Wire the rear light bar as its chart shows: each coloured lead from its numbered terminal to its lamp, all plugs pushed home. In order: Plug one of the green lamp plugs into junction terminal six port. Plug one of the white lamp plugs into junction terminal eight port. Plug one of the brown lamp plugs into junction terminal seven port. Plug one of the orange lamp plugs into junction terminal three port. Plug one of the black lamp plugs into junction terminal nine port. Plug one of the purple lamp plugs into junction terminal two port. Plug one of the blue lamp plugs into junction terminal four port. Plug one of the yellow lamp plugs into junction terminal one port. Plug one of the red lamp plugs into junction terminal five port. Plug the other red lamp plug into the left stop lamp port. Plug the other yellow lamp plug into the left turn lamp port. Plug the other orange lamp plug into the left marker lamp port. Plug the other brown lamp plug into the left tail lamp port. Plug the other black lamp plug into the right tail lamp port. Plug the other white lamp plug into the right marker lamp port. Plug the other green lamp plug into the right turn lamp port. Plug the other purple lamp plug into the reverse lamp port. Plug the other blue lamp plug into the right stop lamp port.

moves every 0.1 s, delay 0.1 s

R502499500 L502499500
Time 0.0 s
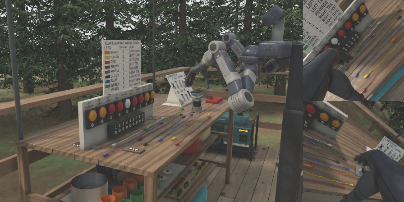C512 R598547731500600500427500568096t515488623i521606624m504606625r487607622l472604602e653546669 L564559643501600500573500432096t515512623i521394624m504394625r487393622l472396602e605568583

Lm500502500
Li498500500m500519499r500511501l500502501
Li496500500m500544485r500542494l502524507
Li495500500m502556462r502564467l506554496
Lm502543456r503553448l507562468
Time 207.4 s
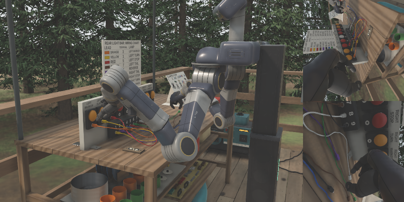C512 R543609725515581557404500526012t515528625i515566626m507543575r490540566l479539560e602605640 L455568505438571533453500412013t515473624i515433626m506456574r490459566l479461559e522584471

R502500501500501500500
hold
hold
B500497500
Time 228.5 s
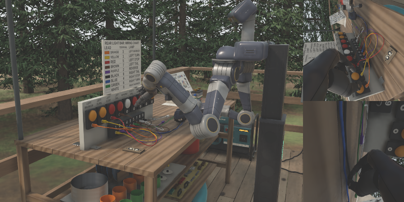C512 R550636738514562577402500518001t513534623i516558624m506544570r490540562l479540556e640610664 L486568564438571533453500412013t515473624i515433626m506456574r490459566l479461559e553584530

Rm500500497l500500498
Rm500500497r500500497l500500498
Rm500500497l500500498
R501499501t504515495i502489496m500500497r500501497l500501498
R501490501t505523491i504481492m500500497l500501498
R501478500500499500500t505524490i504479491m500501498
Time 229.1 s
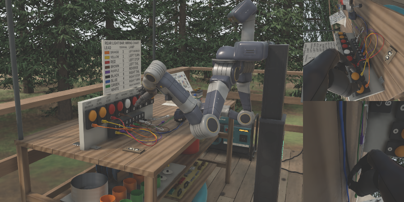C512 R550636738514562577402500518001t513535623i516558624m507544565r490540558l479541553e640610665 L486568564438571533453500412013t515473624i515433626m506456574r490459566l479461559e553584530

R498464497501494502500t504524490i502478490m500501498r500501499l500501499
R493456491502488504500l500501499
R480462479503484504500
R466472469503482503500r499501499
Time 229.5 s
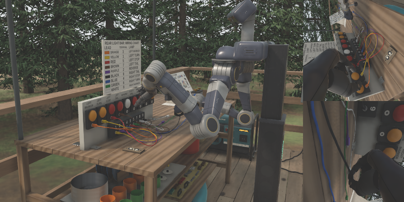C512 R547620735502560580400496506000t511537622i518558624m507545563r490541557l478542551e640610665 L486567564437571533453500412013t515473624i515433626m506456574r490459566l479461559e553584530

R459479464502480502500
R458483463501478500500
R459485463502477498500e481500533
R460485464502476497500
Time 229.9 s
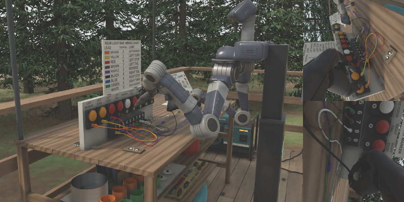C512 R525610717474557578405496470000t511537622i518558624m507545563r490542556l478542551e633610676 L486568564438571533453500412013t515473624i515433626m506456574r490459566l479461559e553584530

R462487468502476494500
R463487469503475493500
R464489474504476492500
R463492479505476492500
